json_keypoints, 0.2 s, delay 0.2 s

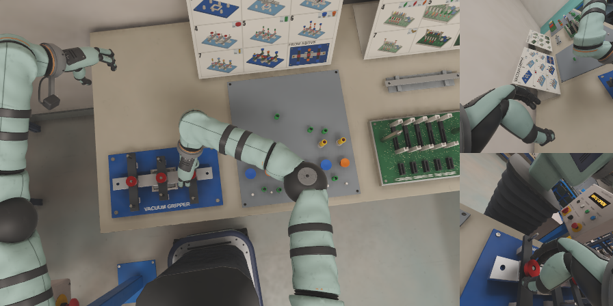R 433 -29 62, 0 0 -100, -84 54 0, 31, tips 13 17 105, 20 61 105, 5 61 105. L 663 123 296, 0 0 -100, -49 87 0, 50, tips 13 -8 105, 20 -71 106, 5 -71 106. Base. Camera 308 -125 1042, 17 -2 -99, -15 -99 0
{"right": {"points": [432.6, -29.1, 182.3, 454.6, -42.4, 62.3, 411.5, -14.7, 62.3], "thumb": [12.6, 17.3, 104.6], "index": [20.1, 61.4, 105.4], "middle": [4.9, 61.0, 105.1]}, "left": {"points": [662.3, 122.6, 415.5, 645.5, 153.3, 295.5, 679.7, 92.2, 295.5], "thumb": [12.6, -8.1, 104.6], "index": [20.3, -70.6, 105.5], "middle": [5.4, -70.7, 105.6]}, "base": [0.0, 0.0, 0.000]}

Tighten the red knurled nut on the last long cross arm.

{"right": {"points": [431.9, -26.7, 182.9, 455.9, -37.1, 63.0, 408.4, -17.8, 62.8], "thumb": [11.9, 17.7, 104.6], "index": [20.2, 60.9, 105.4]}, "left": {"points": [661.7, 123.2, 415.8, 644.9, 153.9, 295.8, 679.1, 92.8, 295.8], "thumb": [12.7, -7.8, 104.6], "index": [20.3, -71.2, 105.5], "middle": [5.4, -71.2, 105.7]}}
